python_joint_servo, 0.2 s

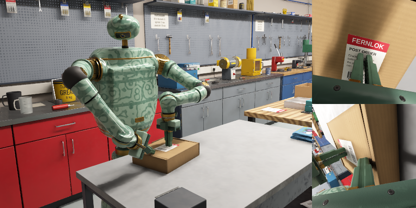R joints 98 36 -147 98 -154 -38 140, 382 -111 77, -15 81 -57, 11 -56 -82, 0. L joints 67 18 -89 107 95 -107 44, 357 15 77, 2 -3 -100, 98 19 2, 5. Torso joints 382. Base. Camera 1315 -855 525, -75 63 -19, 65 76 -4
right.servo_j([1.715, 0.633, -2.560, 1.706, -2.695, -0.657, 2.446])
right.gripper.move(0.000)
left.servo_j([1.167, 0.308, -1.560, 1.863, 1.657, -1.873, 0.766])
left.gripper.move(0.005)
torso.move(0.382)
base.move(0.000, 0.000, 0.000)

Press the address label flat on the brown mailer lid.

right.servo_j([1.711, 0.629, -2.560, 1.704, -2.696, -0.652, 2.446])
left.servo_j([1.166, 0.272, -1.559, 1.826, 1.653, -1.867, 0.760])
left.gripper.move(0.008)
